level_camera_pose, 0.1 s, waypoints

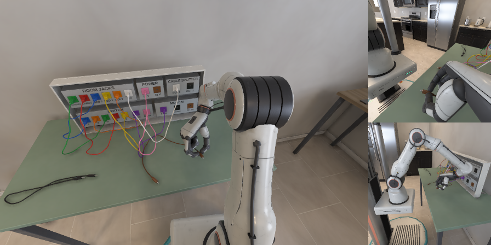R 71 595 396, 23 86 -44, -87 -1 -48, 0, tips 25 52 154, 26 78 156, 9 65 88, -14 62 78, -31 60 72. Base. Camera 660, 0 70 72, 100 0 0
R518649349523586456413499452000t500500500i500500500m500500500r500500500l500500500 B500500500

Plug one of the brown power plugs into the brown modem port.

R525649349524586455412499452000t501511494i502489494m500499501l501500500
